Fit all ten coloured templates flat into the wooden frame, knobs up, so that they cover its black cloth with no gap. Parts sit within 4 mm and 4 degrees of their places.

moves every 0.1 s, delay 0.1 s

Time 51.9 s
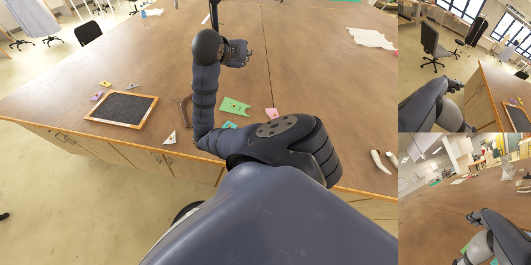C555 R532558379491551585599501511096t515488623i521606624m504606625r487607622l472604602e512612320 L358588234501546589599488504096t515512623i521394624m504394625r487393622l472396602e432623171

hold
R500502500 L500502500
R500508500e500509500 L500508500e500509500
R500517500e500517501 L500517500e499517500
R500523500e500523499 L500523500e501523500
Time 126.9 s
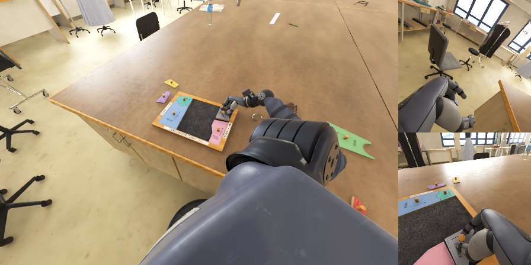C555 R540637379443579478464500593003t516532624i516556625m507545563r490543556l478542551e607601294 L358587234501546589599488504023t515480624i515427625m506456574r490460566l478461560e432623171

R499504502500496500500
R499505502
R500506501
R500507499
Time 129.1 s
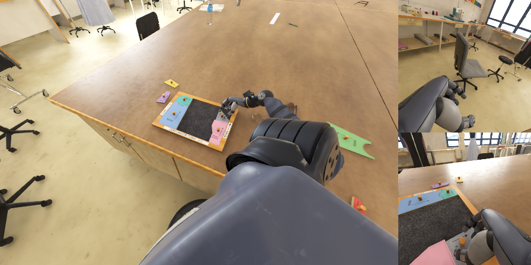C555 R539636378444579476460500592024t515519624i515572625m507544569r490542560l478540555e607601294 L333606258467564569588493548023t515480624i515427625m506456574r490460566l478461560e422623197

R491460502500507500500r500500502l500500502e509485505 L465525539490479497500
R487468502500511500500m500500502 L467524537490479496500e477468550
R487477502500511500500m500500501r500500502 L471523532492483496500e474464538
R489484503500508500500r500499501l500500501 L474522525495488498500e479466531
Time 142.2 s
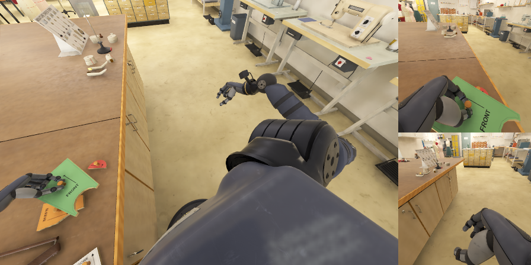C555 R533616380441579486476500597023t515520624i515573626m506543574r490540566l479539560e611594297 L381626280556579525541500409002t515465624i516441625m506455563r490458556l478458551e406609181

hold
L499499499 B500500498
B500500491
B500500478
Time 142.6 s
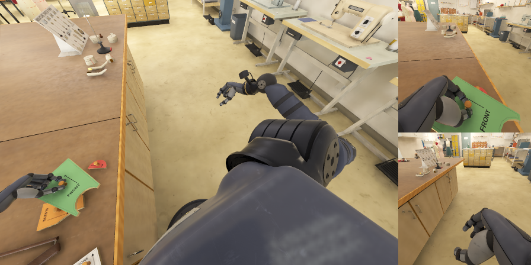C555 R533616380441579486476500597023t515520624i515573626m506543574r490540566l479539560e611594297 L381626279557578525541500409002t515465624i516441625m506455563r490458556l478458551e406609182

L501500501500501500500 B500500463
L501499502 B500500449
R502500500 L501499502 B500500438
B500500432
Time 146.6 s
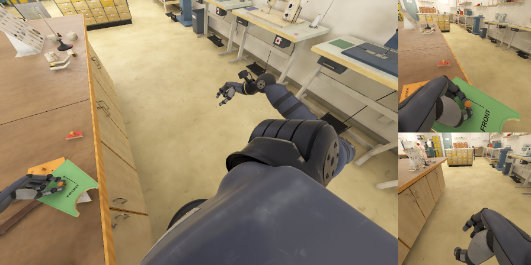C555 R532616380441579486476500597023t515520624i515573626m506543574r490540566l479539560e610594298 L381626279556579525541500409002t516465624i516441625m506455563r490457556l478458551e406609181

B500500580
B500500582
R499499500 B500500583
B500500583
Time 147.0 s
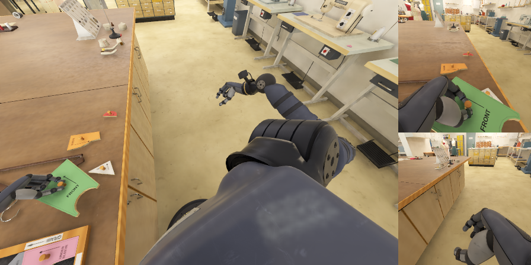C555 R532616380441579486476500597023t515520624i515573626m506543574r490540566l479539560e608594301 L381626279556578526541500409002t516465624i516441625m506455563r490457556l478458551e408609177

B500500582
R501500499 B500500581
B500500579
B500500575
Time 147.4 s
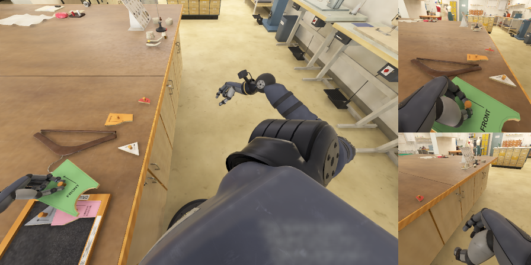C555 R532616380441579486476500597023t515520624i515573626m506543574r490540566l479539560e608594301 L381626279556578526541500409002t516465624i516441625m506455563r490457556l478458551e408609178

B500500570
B500500565
B500500559
R501500500 Lt502489497 B500500552
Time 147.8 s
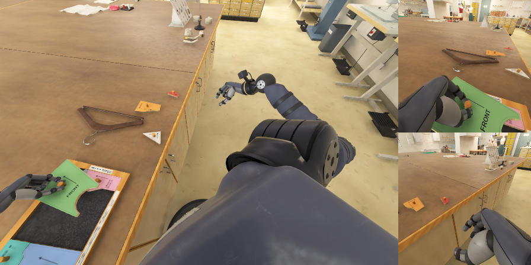C555 R532616380441579486476500597023t515520624i515573626m506543574r490540566l479539560e609594300 L381626279556578526541500409002t516465624i516441625m506455563r490457556l478458551e407609179

B500500545
B500500538
R501500500 L500499501 B500500531
B500500522
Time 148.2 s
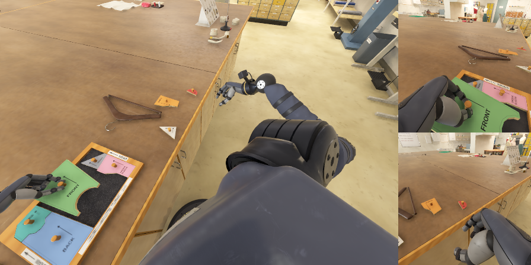C555 R532616380441579486476500597023t515520624i515573626m506543574r490540566l479539560e610594299 L381626279556578526541500409002t516465625i516441625m506455563r490457556l478458551e407609180

R501500500 L501500501 B500500513
R502500500 L501500501
hold
hold
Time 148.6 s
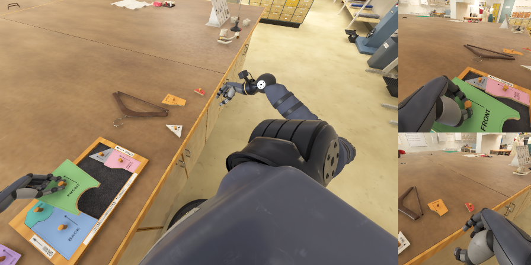C555 R533616380441579486476500597023t515520624i515573626m506543574r490540566l479539560e611594298 L381626280557578526541500409002t516465625i516441625m506455563r490457556l478458551e406609181

hold
L500501500
L501507501
L502514503500501500500
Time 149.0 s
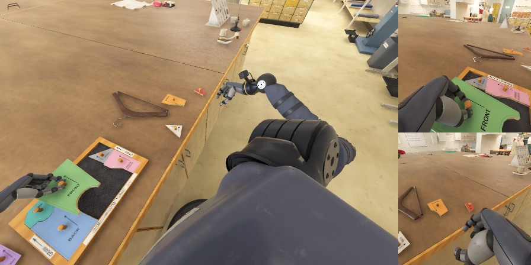C555 R533616380441579486476500597023t515520624i515573626m506543574r490540566l479539560e611594298 L381626280556579526541500409002t516465625i516441625m506455563r490457556l478458551e406609181

L502519504
L501521504500501500500
L501518503
L501512502
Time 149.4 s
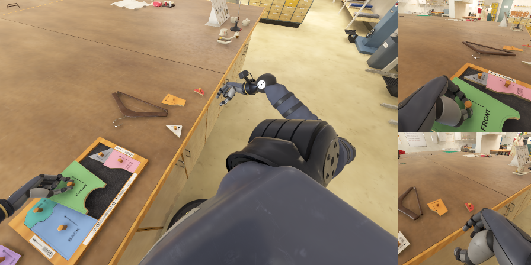C555 R533616380441579486476500597023t515520624i515573626m506543574r490540566l479539560e611594298 L382635281557578525540500408002t516465625i516441625m506455563r490457556l478458551e408611183

L501506501
R500500500
L500500499
hold
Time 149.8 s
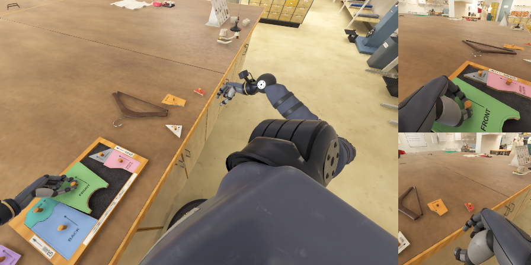C555 R533616380441579486476500597023t515520624i515573626m506543574r490540566l479539560e611594298 L382637282557578525540500408002t516465625i516441625m506455563r490457556l478458551e409612184

hold
L500499500
L500499500500501500500
L499499501502503500500
L498501501502503500500
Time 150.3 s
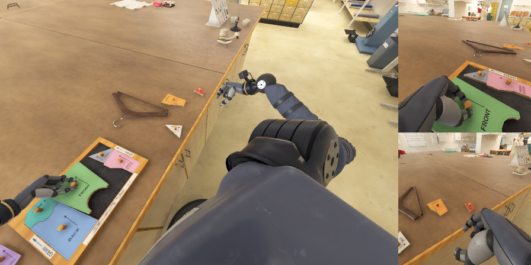C555 R533616380441579486476500597023t515520624i515573626m506543574r490540566l479539560e611594298 L382637282557578524539501408002t516465625i516441625m506455563r490457556l478458551e409612184

L498504501
L500506500
L501507500
L499506499
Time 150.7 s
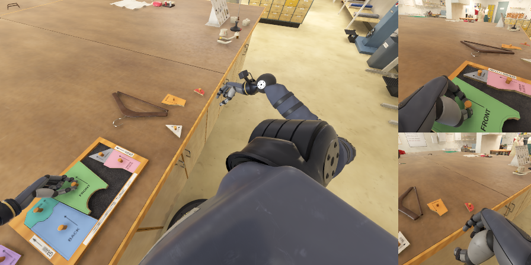C555 R533616380441579486476500597023t515520624i515573626m506543574r490540566l479539560e611594298 L381639282558578524537502407002t516465625i516441625m506455563r490457556l478458551e409612185

L498504499
L497502499
L496500499
L497499499
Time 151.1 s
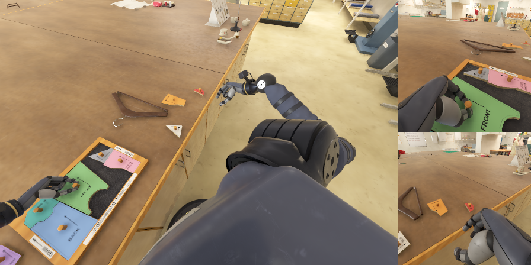C555 R533616380441579486476500597023t515520624i515573626m506543574r490540566l479539560e611594298 L381641282558578524537502407002t516465625i516441625m506455563r490457556l478458551e409613185

hold
L499500499
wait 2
R490502496500501500500
R478505492500503500500
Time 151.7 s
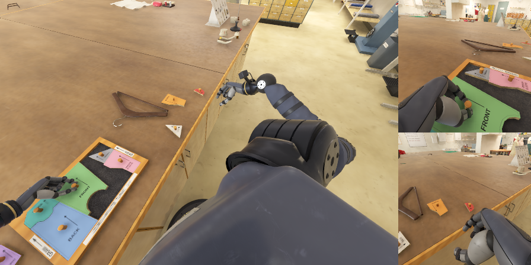C555 R533616380441579486476500597023t515520624i515573626m506543574r490540566l479539560e611594298 L380641281558578524537502407002t516465625i516441625m506455563r490457556l478458551e409612185

R466509490500509500500
R456512490500514500500
R446513490500517500500e470531513
R441514490500517500500e455541515
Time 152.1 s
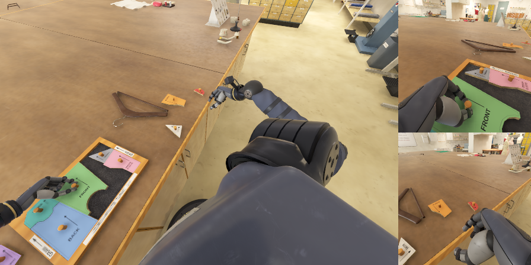C555 R516620376439579495491500600023t515520624i515573626m506543574r490540566l479539560e603602301 L380641281558578524537502407002t516465625i516441625m506455563r490457556l478458551e409612185

R439513488500516500500
R440512483500516500500
R445512475501516500500
R452512468501515500500
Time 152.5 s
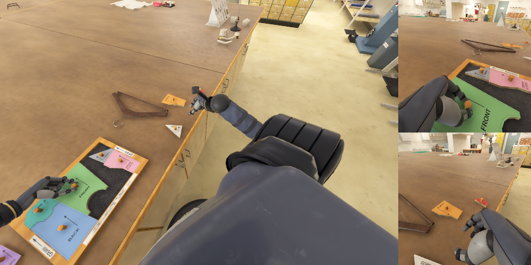C555 R490626370440579509516501599023t515520624i515573626m506543574r490540566l479539560e577621303 L380641281558578524537502407002t516465625i516441625m506455563r490457556l478458551e409612185

R463515466500512500500e455525477
R473518469500507500500e471516477
R486520480500503500500e489508482
R496518490
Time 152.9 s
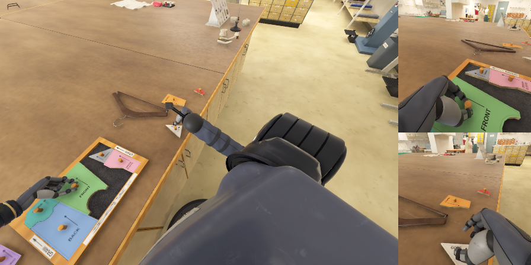C555 R476632359442579518530500595023t515520624i515573626m506543574r490540566l479539560e564628295 L380641281558578524537502407002t516465625i516441625m506455563r490457556l478458551e409612185

R500511497
R501504500
hold
hold
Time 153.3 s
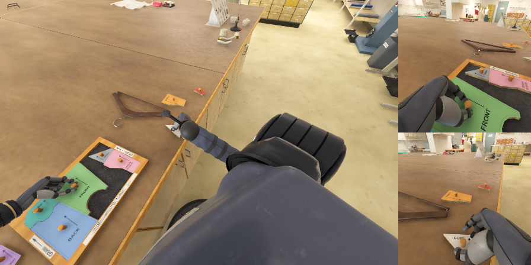C555 R475637356442579518531500595023t515520624i515573626m506543574r490540566l479539560e565629292 L380641281558578524537502407002t516465625i516441625m506455563r490457556l478458551e409612185

R501506501t500504500i500495500 Lt501491497i501508497
R502512502t500505500 Lt500497499i500503499
R502513501i500494500 Lt500501500i500499500
R501511500t500504500i500494500 L500499500t500502500i500498500
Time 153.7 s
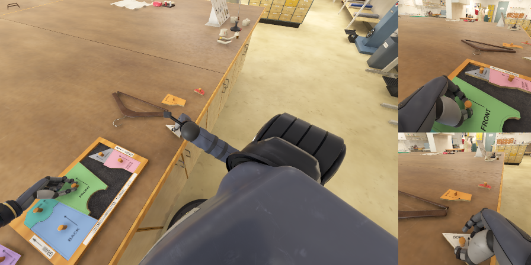C555 R476640356442579518530500595018t515524624i515569626m506543574r490540566l479539560e566629291 L380641281558578524537502407003t516466625i516441625m506455563r490457556l478458551e409612185

R500508500t500504500i500494500 L500498500t500503500i500497500
R500505500i500494500 L500496500t501504500i500496500
Rt499504500i500494500 L500488500t500512500i500488500m500502503r500501502l500501501
Rt499504500i500494500 L498480498500499500500t499511500i499490500m500501503r500502506l501502505
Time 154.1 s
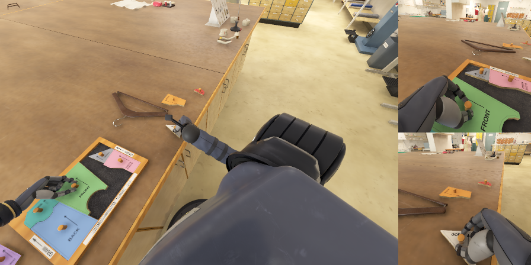C555 R476643357442579518530500595010t516528624i515562626m506543574r490540566l479539560e566629290 L380639281558578524537502407010t516470625i516436625m506455563r490457556l478458551e408612185

Rt500504500i501494500 L488478490500492500500i499493500m500502508r500501504l500501504
Rt500504500i501494500 L477482482500483500500m500501507l500501502
Rt500501500i500497499 L475489479500476500500m500500506r500500502l500500502
R499498499t501505498i501494497m500500499r500500499l500500499 L478495480500472501500m500499503
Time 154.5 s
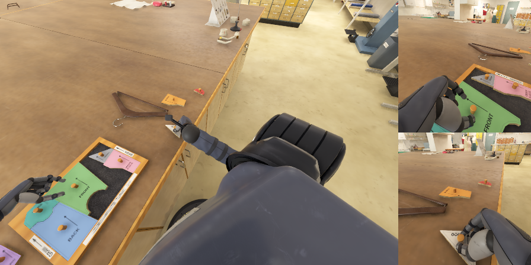C555 R476643356442579518530500595004t515531625i516557627m506543574r490540566l479539560e566629290 L373631276552578534552502415022t515480625i515427625m506457572r490459561l478460555e409610176

R499491500t501510497i502490496m500500497r500500497l500500497 L483498484500470501500r500500502
R499482500t501513496i502489496l501500497 L486499487500470500500m500500501r500500502l500500502
R492473498t501512497m500500497r500500497e487500513 L484500486499470500500r500500502e521512490
R482467495500497499500m500500497r500500497l501501497 L481500484499469500500r500500502
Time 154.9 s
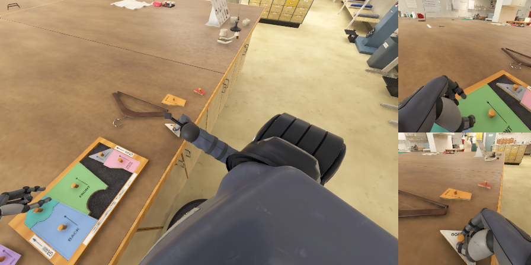C555 R475639356442579518530500595003t515532624i516556625m506544572r490540564l479539557e565629291 L365630271535579551581502441023t515480625i515427625m506457574r490459563l478460557e414611169

R466474491500489499500m500500497 L478500482500469500500l501500501
R453485487500482500500m500500497r500500497l500500498 L478500482500469500500r500501501
R450494485500478500500m500500497r500500497l500500498 L478500483499469500500r500501501
R452498485500477500500e481495522 L478501484499469500500l500501501
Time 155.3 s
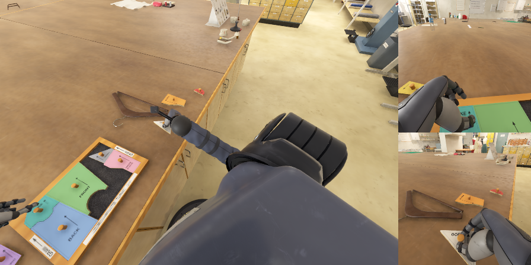C555 R462629352440579510516500599003t515532624i516556625m506544568r490540560l479540554e554629299 L356630264509579561599502483023t515480625i515427625m506457574r490459565l479460559e424618170

R450500485500477501500m500500497r500501498l500501498e479493522 L478501484499469500500
R447500484500478501500e473493520 L479501484499469499500
R445500482499478501500m500500497r499501499 L478500485499469499500
R445500482500478500500 L477501485499469499500
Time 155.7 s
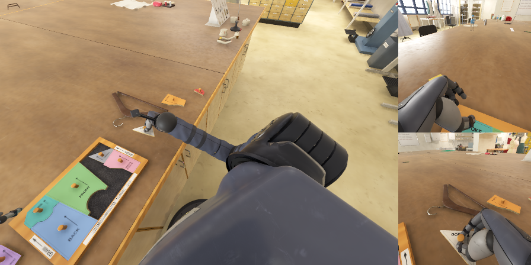C555 R440628345440579490483500599003t515532624i516556625m506544565r491541558l479540552e543627308 L345630256482579558596501528023t515480625i515427625m506457574r490460566l478461560e429625181

R444500482500478500500m500501498r500501499l500501499 L477501486499469499500
R444500482500478501500 L478500486499469500500e493498536
R444499482499478501500e463476525 L478500487499470500500
R444500483500478501500r499501499e464467533 L477501488500470499500
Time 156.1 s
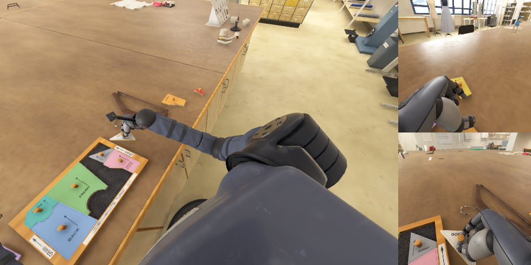C555 R413628335448579469448500586003t515532624i516556625m506545562r490542557l478541551e523619318 L333630247456580542569501572023t515480625i515427625m506457574r490460566l478461560e428626200

R447502485500478500500e462465528 L480501490500469499500
R451504486499479500500e458469513 L482500492499469499500
R459509488499485501500e462479499 L481501491499469499500
R468515490500492501500 L477502488500470499500
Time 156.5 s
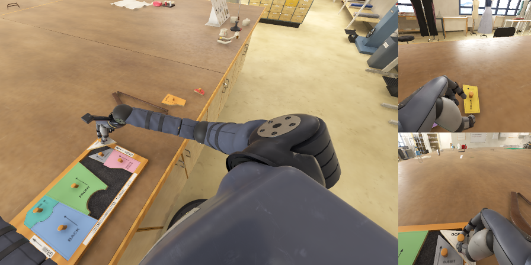C555 R391629327461579454424501565003t515532624i516556625m506545562r490542556l478541551e506606324 L324630242443580518531500595023t515480625i515427625m506457574r490460566l478461560e420619216

R482518494 L475505485500475500500
R494515498 L475509485500481500500
R500509499 L483513488500490500500
R501503499 L493514494500497500500
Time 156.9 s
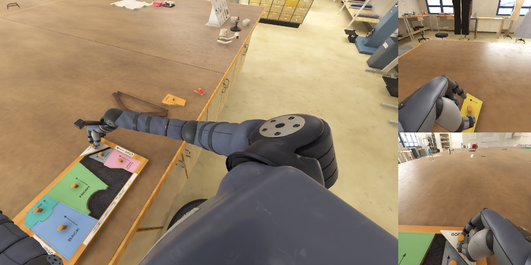C555 R385635325463579452421500562003t515532624i516556625m506545562r490542556l478541551e502605322 L314633236441580499499500600023t515480625i515427625m506457574r490460566l478461560e412610223

L499510498
hold
hold
Rt502511496r500501500
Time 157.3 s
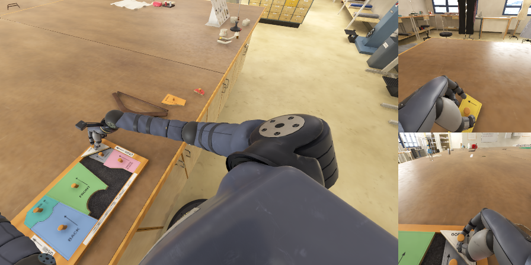C555 R385636325462579452422500562003t515532624i516556625m506545562r490542556l478541551e502605321 L312637234441580498496500600023t515480625i515427625m506457574r490460566l478461560e410609223

R500500501
R499502502499499500500
R498503503498499499500
R498504502
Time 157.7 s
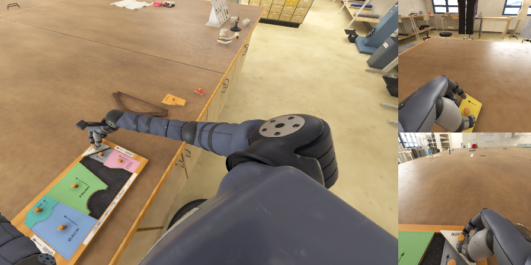C555 R384637326463579451421501562003t515532624i516556625m506545562r490543556l478541551e501604321 L312637234441580498496500600023t515480625i515427625m506457574r490460566l478461560e410609223

R499504501
R500505500
R501506500
R501506500
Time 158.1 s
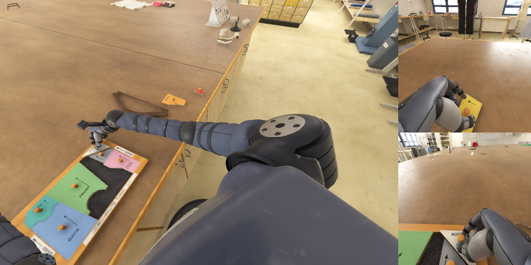C555 R384639326463579450421502561003t515532624i516556625m506545562r490543556l478541551e501604321 L312637234441580498497500600023t515480625i515427625m506457574r490460566l478461560e410609223

R500506500
R500504500
R500502500
hold
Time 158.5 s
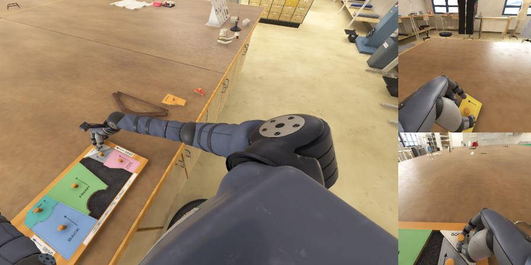C555 R384641326463579450421502562003t515532624i516556625m506545562r490543556l478541551e501605320 L312637234441580498497500600023t515480625i515427625m506457574r490460566l478461560e410609223

hold
Rt502508498i501492497 L501506500t500495500i500504500
R500500500499500500500t500503499i500497499 L501513501t500494500
Rt500499500i500501500 L501515501t500494500i500505500
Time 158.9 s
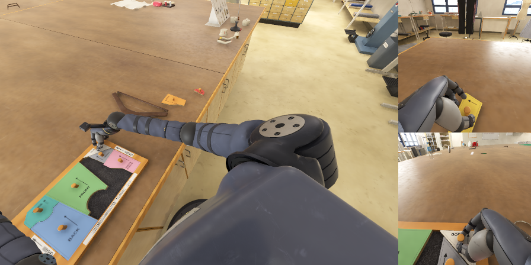C555 R384641326463579450421502562004t515532624i516556625m506545562r490543556l478541551e500605320 L312639234441580498497500600020t515478625i515429625m506457574r490460566l478461560e410609223

Rt500498500i500502500 L501512500t500495500i500505500
R501498500t500497500i500503500 L501508500t500495500
R501495500t500496500i499504500 L500504500t500495500i500505500
R501488501t500489500i499515500m500499505r500498503l500500503 Lt499495500i500505500
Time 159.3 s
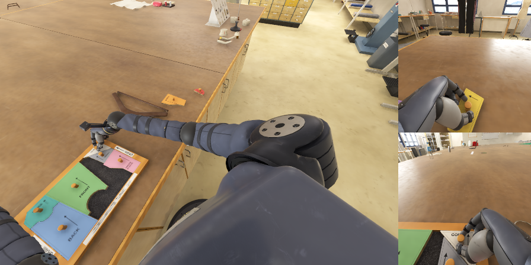C555 R384641326463578450421503562008t515529624i516559625m506545562r490543556l478541551e501605320 L313643234441580498496500600010t516471625i515434625m507457574r490460566l478461560e411610223

R503480503500501501500t500492500m500499504r500497504l500499503 Lt499495500i500505500
R514477514500507501500m500499508r500498506l501498506 Lt499495500i500505500
R526480526500513500500m500499507r500500503 Lt500494500i501505500
R532487530500521499500m500500506r500500502l500500503 Lt500499499
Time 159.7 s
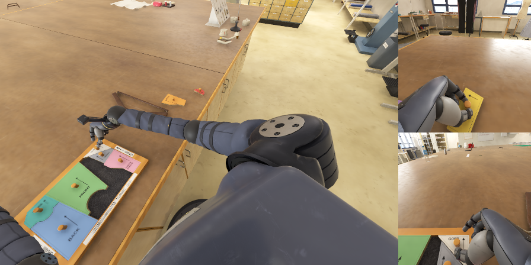C555 R390632332458578454428502569023t515520624i515573625m506543571r490540562l479539557e507606324 L313643234441580498497500600003t515466625i515440626m507457574r490460566l478461560e411610223

R532494529500528500500r500500502l500500502 L501499500t500495498i501505498l501500499
R535499532500531500500l500500502 L500492499t501491497i501509497m500500497r500500497l501500497
R540500538500532500500m500500501r500500502e526516493 L501482500t500493498i500504498
R542500541501532500500r500500502e522513494 L509470503500502500500m500500497r500500497l501500497
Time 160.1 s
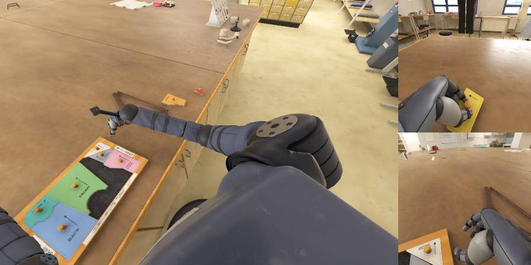C555 R403630345444578473459502591024t515520624i515574625m506543573r490540564l478539559e516612323 L313641234441581498497500600002t515466625i516441625m507457572r490460564l479461558e411610223

R544501543501531500500r500500502 L519465507500506500500t501494498m500500497r500500497
R543501542500531500500 L527474509500515500500i501506498m500500497l500499498
R542500541500532499500 L531486508500523500500t501493498i501507498m500500497r500499498e527528473
R541501540500532499500 L528495506500527500500t501492498i501508498m500500497r500499498l500499498
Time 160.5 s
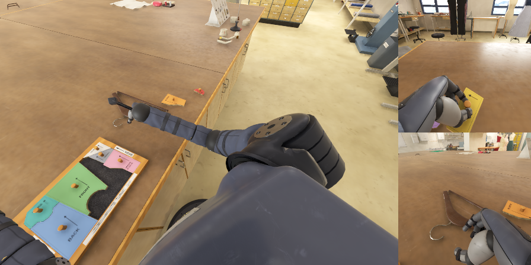C555 R423630367438578505510502599024t515520624i515574625m506543574r490540566l478540559e525618319 L323629238442581510517500599002t515465624i516440625m507456568r490460561l479460555e419618217

R540501541501532499500e499501498 L523499503500528500500t501491497i501509497m500500497r500500497l500499498
R539501542501532499500e495498502 L524500505500527500500t501490497i501510497m500500497r500499497l500499498
R539500542500532499500e491495503 L529500507500527500500t501491497i501509497m500500497l500499498
R540501542500532499500e488493505 L532500510500528500500t501494499i501505499m500499498
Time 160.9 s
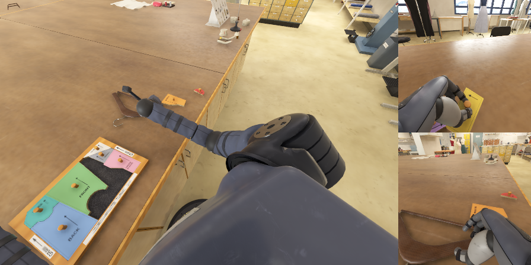C555 R439630384445578530549501587024t515520624i515574625m506543574r490540566l478540559e525618319 L333628241449580530551500586001t515465624i516441625m507456565r490459558l479459553e427625206

R539501541500532499500e487489509 L533500509500528500500t501493498i501506498m500499500r499499499
R534502538500531499500e486483517 L532501509500527499500t501492498i501508498
R531503536500530499500e484479518 L532501509500527499500t501491497i501509497m499500500
R529506533500524499500e487483514 L532500509500528500500t501490497i501510497m500500499r500499499
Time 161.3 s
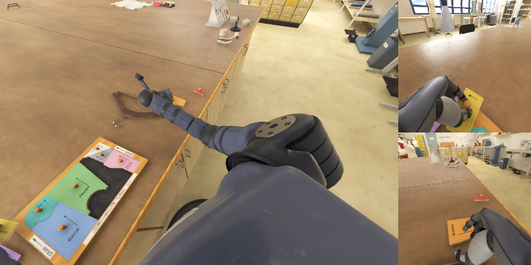C555 R457631404468579553586500551024t515520624i515574625m506543574r490540566l478540559e518611325 L350628246468581549584500554002t515465624i516440625m507455564r490458557l478459552e438629187

R526510528500516500500 L532500509500528500500t502489496i502511496l500499499
R518514518500508500500 L532500510500527500500
R508515508 L532500511501527499500
R502510502 L531500511501528499500t501489497e497486464
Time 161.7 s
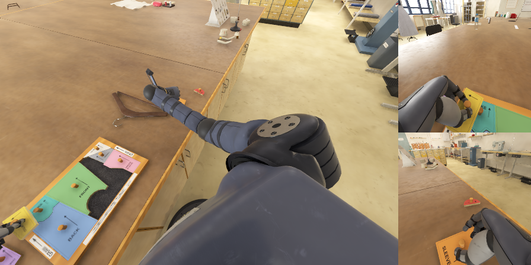C555 R465636413476579557593500538024t515520624i515574625m506543574r490540566l478540559e516609327 L365628251490581558599500516002t516465624i516441625m507455563r490457556l478458551e441626172

L530500510500528499500e492483465
L530501510500527499500e490483470
L531501511501527500500
L531500512500528500500
